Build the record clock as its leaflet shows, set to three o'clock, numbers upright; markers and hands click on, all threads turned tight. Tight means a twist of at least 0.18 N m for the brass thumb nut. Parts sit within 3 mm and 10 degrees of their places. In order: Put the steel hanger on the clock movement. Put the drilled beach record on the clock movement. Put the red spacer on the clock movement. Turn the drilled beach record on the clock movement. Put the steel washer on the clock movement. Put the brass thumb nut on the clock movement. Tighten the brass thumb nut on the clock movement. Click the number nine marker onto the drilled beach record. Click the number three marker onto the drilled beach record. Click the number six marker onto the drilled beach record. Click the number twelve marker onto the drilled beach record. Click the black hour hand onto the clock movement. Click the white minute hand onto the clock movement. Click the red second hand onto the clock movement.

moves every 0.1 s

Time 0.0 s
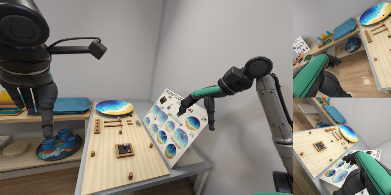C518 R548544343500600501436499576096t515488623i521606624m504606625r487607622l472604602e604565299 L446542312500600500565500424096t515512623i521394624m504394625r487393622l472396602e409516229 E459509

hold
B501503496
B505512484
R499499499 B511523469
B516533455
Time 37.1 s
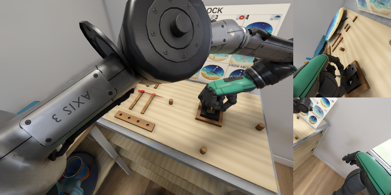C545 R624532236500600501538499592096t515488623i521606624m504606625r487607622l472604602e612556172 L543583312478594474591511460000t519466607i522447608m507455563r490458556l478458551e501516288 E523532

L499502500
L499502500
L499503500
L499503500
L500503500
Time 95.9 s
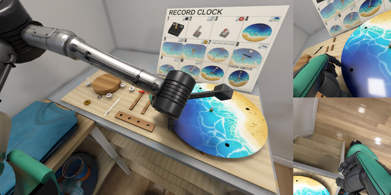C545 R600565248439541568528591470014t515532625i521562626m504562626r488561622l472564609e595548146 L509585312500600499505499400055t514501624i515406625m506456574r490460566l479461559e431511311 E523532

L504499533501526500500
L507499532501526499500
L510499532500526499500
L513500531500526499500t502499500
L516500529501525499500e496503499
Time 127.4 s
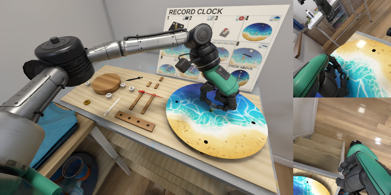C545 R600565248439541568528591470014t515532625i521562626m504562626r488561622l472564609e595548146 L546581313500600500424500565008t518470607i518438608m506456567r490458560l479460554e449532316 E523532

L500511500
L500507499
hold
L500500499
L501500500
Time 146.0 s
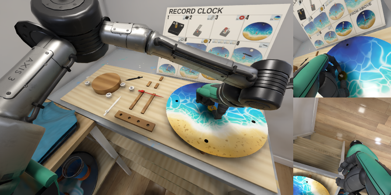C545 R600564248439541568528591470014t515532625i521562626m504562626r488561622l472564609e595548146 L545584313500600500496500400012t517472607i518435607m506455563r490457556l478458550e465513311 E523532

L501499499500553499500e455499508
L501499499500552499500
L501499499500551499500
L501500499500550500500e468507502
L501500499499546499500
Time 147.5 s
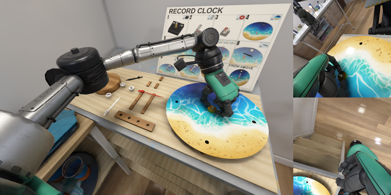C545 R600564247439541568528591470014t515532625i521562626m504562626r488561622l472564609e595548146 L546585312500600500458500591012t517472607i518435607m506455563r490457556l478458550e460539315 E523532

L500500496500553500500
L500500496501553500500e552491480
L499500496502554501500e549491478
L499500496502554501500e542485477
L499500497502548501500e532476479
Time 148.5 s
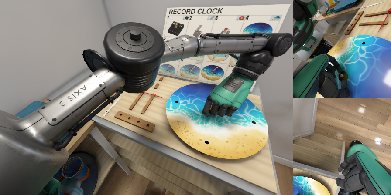C545 R600565248439541568528591470014t515532625i521562626m504562626r488561622l472564609e595548146 L546585311501600499582500557012t519473607i518436607m506455563r490457556l478458550e491526299 E523532

hold
L499500500t499495498i501503499
L498499501t500499500i500501500
Lt500501500i500499500
L498499501502498501500t500502500i500498500
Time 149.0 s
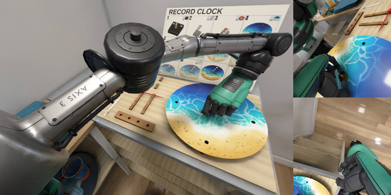C545 R600565248439541568528591470014t515532625i521562626m504562626r488561622l472564609e595548146 L546585312500600498582501557013t519474608i518435607m506455563r490457556l478458550e491527300 E523532

L499500501502489501500t500503500i500497500
L500500501501477500500t499503500i499497500e490512509
L500500502500463500500t499505500i499495500m500501504r500501502l500501501
L499500503500452500500t498502499m500502507r500502506l501502505
L500499502500448500500m500502507r500501505l500502504
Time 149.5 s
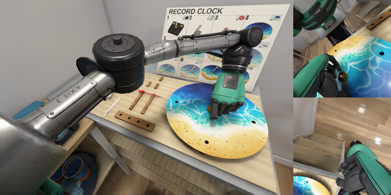C545 R600564248439541568527591470014t515532625i521562626m504562626r488561622l472564609e595548146 L546585312500600500533500594020t517479607i517429607m506457568r490459560l478460554e484531305 E523532

L500500501500447500500m500500506r500501503l501501505e453500523
L500500501500447500500m500499505r500500502l500500503
L500499501500447499500r500500502l500500503e445494516
L499499501500447499500r500500502l500500502
L498499501500447499500r500500502e449486506
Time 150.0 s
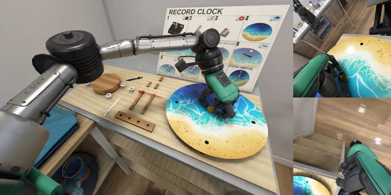C545 R600565248439541568528591470014t515532625i521562626m504562626r488561622l472564609e595548146 L546585312499600501447499585020t517478607i517429607m506456574r490459563l478460558e457529315 E523532

L499500501500447499500r500500502l501500501
L499499501500449499500r500500502e465468496
L499499500500455498500
L499499500500461498500r500501501l500501501
L499500499500465499500e505452484
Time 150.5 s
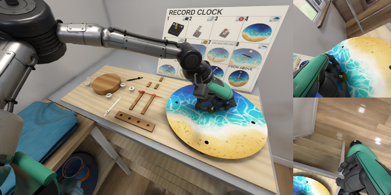C545 R600565248439541568528591470014t515532625i521562626m504562626r488561622l472564609e595548146 L546585313500600500400500505020t517478607i517429607m506456574r490460566l478461560e443513313 E523532

L499500499500468500500
L498500500500470500500
L499499500500471500500e515473485
L499500499499467501500e507500500
L499499500499458500500e509513507
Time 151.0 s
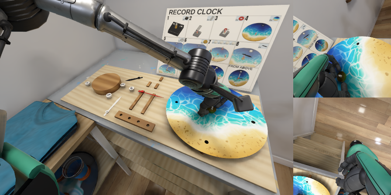C545 R600564248439541568528591470014t515532625i521562626m504562626r488561622l472564609e595548146 L545585313500600499415499447020t517478607i517429607m506456574r490460566l478461560e450496306 E523532

L499499502500451500500
L500498502501448500500
L500500499500447500500e538513500
L500500499500446501500e539524503
L499501500499446501500
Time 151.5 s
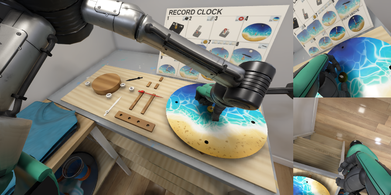C545 R600565248439541568528591470014t515532625i521562626m504562626r488561622l472564609e595548146 L545585314501600500497500400020t517478607i517429607m506456574r490460566l478461560e465502306 E523532

L499501499499447501500e542512489
L500500498499447501500
L501499497499447501500e531533497
L500499497499447501500e525553504
L498502497498447501500
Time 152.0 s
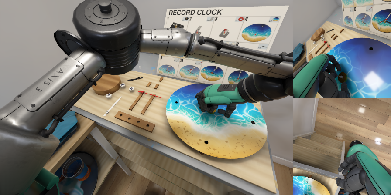C545 R600565248439541568528591470014t515532625i521562626m504562626r488561622l472564609e595548146 L545585313501600501582500443020t517478607i517429607m506456574r490460566l478461560e483518304 E523532

L498504498498452501500e520520492
L499500499499466501500e515499490
L500500498499478501500e513481485
L500499499500485500500e515472481
L500498500500492500500
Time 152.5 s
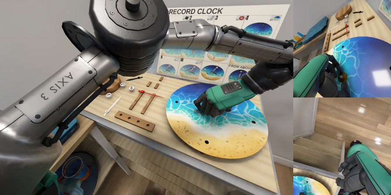C545 R600564248439541568528591470014t515532625i521562626m504562626r488561622l472564609e595548146 L545585313500600501600500491020t517478607i517429607m506456574r490460566l478461560e492515297 E523532

Le503495496
hold
hold
hold
L500500499t501495500i501504501
hold
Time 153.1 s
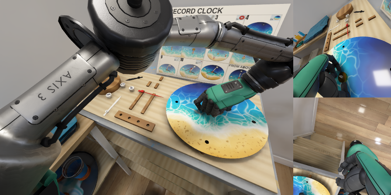C545 R600564248439541568528591470014t515532625i521562626m504562626r488561622l472564609e595548146 L545584312500600500600500491019t517477607i517430608m506456574r490460566l478461560e492514296 E523532

Li500505500
Lt500498500i500505500
Lt499503500i500505500
L500500500500502500500i501505500e497502502
L500500500500511500500t500499499i500502499e494504506
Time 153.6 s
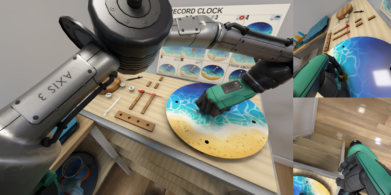C545 R600564248439541568528591470014t515532625i521562626m504562626r488561622l472564609e595548146 L545584312500600500600500490014t517476607i518437608m506456574r490460566l478461560e492514296 E523532

L500500500500523500500t501494498i501504497m500500498r500499498l501499498e489504510
L499500500500537500500t501492497i501506496m500500497r500500497e483507516
L499500501500547500500t500493498i501507497m500500497r500500497l501499497e474514522
L500500502501551499500m500500497r500500497e470508521
L500500502501552499500m500500497r500500497l501500498
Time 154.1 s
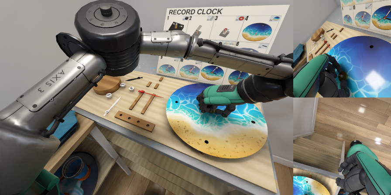C545 R600565248439541568528591470014t515532625i521562626m504562626r488561622l472564609e595548146 L545585313500600500569500427011t517473606i518436608m506456570r490460562l479460557e481519305 E523532

L500500502501552500500i501508496m500500497r500500497l500500498
L500500502500552500500m500500497l500500498
L501500501500552500500m500500497r500499497l500500498
L501500501501553500500
L501500500501553500500m500500497r500499497l500499498
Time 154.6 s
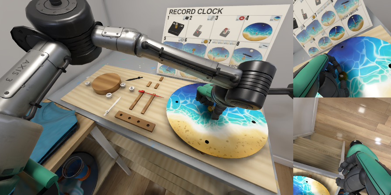C545 R600564248439541568528591470014t515532625i521562626m504562626r488561622l472564609e595548146 L545585313500600500476500403011t517472607i517436608m506456566r490459558l479460554e460515312 E523532

L501500499500552500500e456503506
L502500498500552500500
L502500498500552499500m500499499r500499499l500499499e466508502
L501500498500547499500
L501500498500542499500
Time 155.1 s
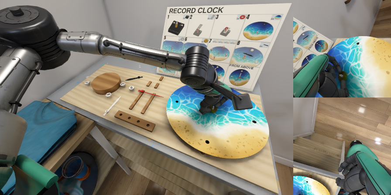C545 R600564247439541568528591470014t515532625i521562626m504562626r488561622l472564609e595548146 L546584313499600500407500464011t516472607i517435608m506455563r490458556l478458552e441518314 E523532

L501500498500539499500
L501500498500539499500
L501500498500539500500e505539504
L501501498500542500500
L501501498500548500500
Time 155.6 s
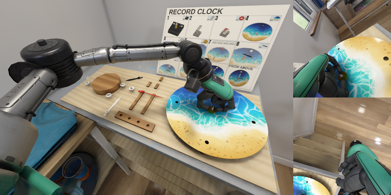C545 R600565248439541568528591470014t515532625i521562626m504562626r488561622l472564609e595548146 L546585313500600500407500537012t516472607i517436608m506455563r490458556l478458551e442534316 E523532

L501501497500552500500
L501501497500554500500
L500501497500554500500
L500501497501553501500e554494489
L499501497501553501500
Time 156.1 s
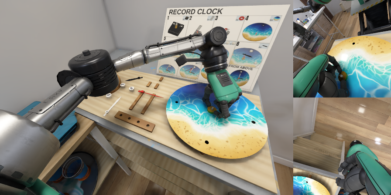C545 R600564248439541568528591470014t515532625i521562626m504562626r488561622l472564609e595548146 L546585313501600500480500598012t517472607i518436608m506455563r490458556l478458551e467538313 E523532

L499500498501554501500e552491479
L498500498501554501500
L498500497502553501500e539481477
L498500498502546502500e530472480
L498500499501535502500e520475484
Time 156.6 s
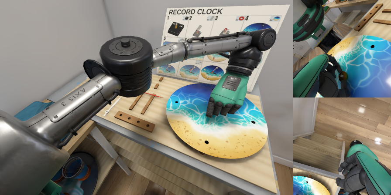C545 R600565248439541568528591470014t515532625i521562626m504562626r488561622l472564609e595548146 L546585312502600500564499577012t518473607i518436608m506455563r490458556l478458551e489530302 E523532

L498500500501522501500
hold
L498500500501502501500
hold
Li501507497r500499500
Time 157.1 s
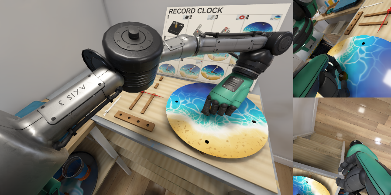C545 R600564247439541568528591470014t515532625i521562626m504562626r488561622l472564609e595548146 L546584312501600499582500557012t518473607i518436608m506455563r490458556l478458551e491526300 E523532

Lt500497499i501503499
Lt500501500i500501500r500501500
L499500501i500499500r500501500
Lt500502500i500498500
L499500501t500503500i500497500
Lt499504500i499496500
Lt499504500i499495500m500501505r500502502l500500502
Lt499502500m500502507r500501506l501502505
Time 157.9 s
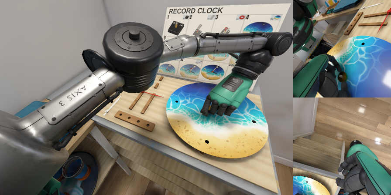C545 R600564247439541568528591470014t515532625i521562626m504562626r488561622l472564609e595548146 L546585312500600500582500557019t517478607i517431608m507455564r490459557l478458552e491526300 E523532

Lm500502507l500501503
Lm500500506r500500504l501502505
hold
Lm500499503r500500502
L500500500500493500500r500500502l500500502
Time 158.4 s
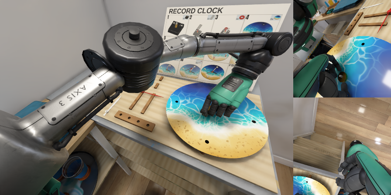C545 R600564247439541568528591470014t515532625i521562626m504562626r488561622l472564609e595548146 L546585312500600500582500557021t517478607i517429608m506456573r490460563l479461558e491526300 E523532

L500500500500482500500r500500502
L500500500500469500500r500500502e486513511
L500500501500457500500
L500500502499449500500
L500500501499447500500e456502523
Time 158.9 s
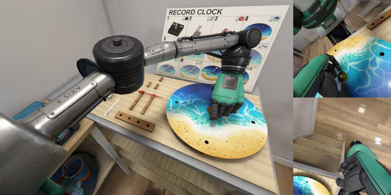C545 R600565248439541568528591470014t515532625i521562626m504562626r488561622l472564609e595548146 L546585312500600501541499591021t517478607i517429608m506456574r490460566l479461560e481532307 E523532

L501500500499447499500
L500499500499447499500e447496519
L499499500499448499500
L499499501500448499500e448487508
L499499501500447499500
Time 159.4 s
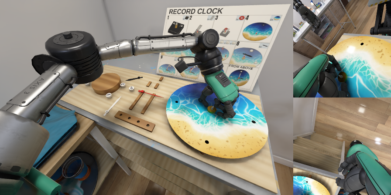C545 R600564248439541568528591470014t515532625i521562626m504562626r488561622l472564609e595548146 L546585313499600501437499578021t517478607i517429608m506456574r490460566l479461560e454528315 E523532

L499499500500447499500e460471498
L498500500500452499500
L498499500500460499500
L499499499500464499500e498454486
L500500499500466499500
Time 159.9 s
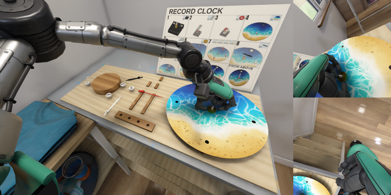C545 R600564248439541568528591470014t515532625i521562626m504562626r488561622l472564609e595548146 L546585313500600500400500504021t517478607i517429608m506456574r490460566l479461560e443509312 E523532

L499499499500469500500
L498500499499471500500e513473486
L499500499500469501500e507497498
L500500500500461501500e508509505
L500499502500454500500
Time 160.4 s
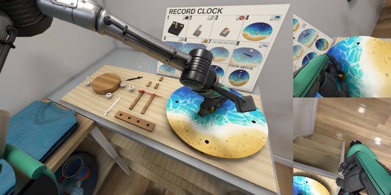C545 R600564248439541568528591470014t515532625i521562626m504562626r488561622l472564609e595548146 L545585312499600499417499445021t517478607i517429608m506456574r490460566l479461560e449499307 E523532

L500498501500449499500
L500500500500447500500
L500500500500447501500e540517500
L499500500500447501500
L498501499500447501500
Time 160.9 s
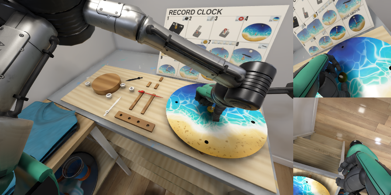C545 R600565248439541568528591470014t515532625i521562626m504562626r488561622l472564609e595548146 L545585314501600500499500400021t517478607i517429608m506456574r490460566l479461560e468504306 E523532

L499501498499447502500
L501500497499447501500e535530495
L501500496499447501500e527547501
L499501497498446501500e525547499
L498501498498448501500e523523491
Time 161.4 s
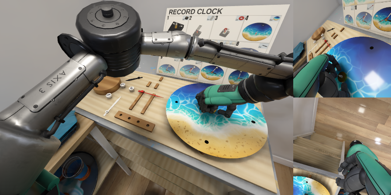C545 R600565248439541568528591470014t515532625i521562626m504562626r488561622l472564609e595548146 L545585313501600501584499445021t517478607i517429608m506456574r490460566l479461560e484521304 E523532

L499501497499460501500e518505489
L500500497499474501500e514488487
L500501498499482500500e515470480
L501499500500490500500
L500498501500496500500e504491493
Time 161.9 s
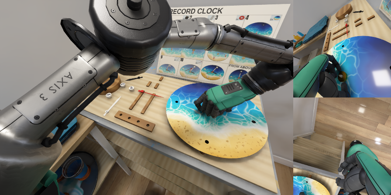C545 R600564248439541568528591470014t515532625i521562626m504562626r488561622l472564609e595548146 L545585312500600501600500490021t517478607i517429608m506456574r490460566l479461560e493515296 E523532

Le500498499
hold
hold
Lt501496500i501504500
Lt501494500i501505500
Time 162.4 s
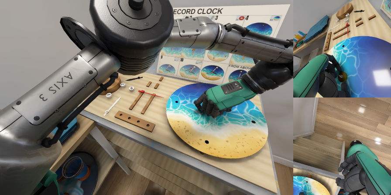C545 R600564248439541568528591470014t515532625i521562626m504562626r488561622l472564609e595548146 L545585312500600500600500492020t517478607i517429608m506456574r490460566l479461560e493514296 E523532

Li501505500
Li500505500e499503502
Lt499503499i500505500
Lt500502499i500501499
Lt500498498i501502498m500500499r500500499l500500499
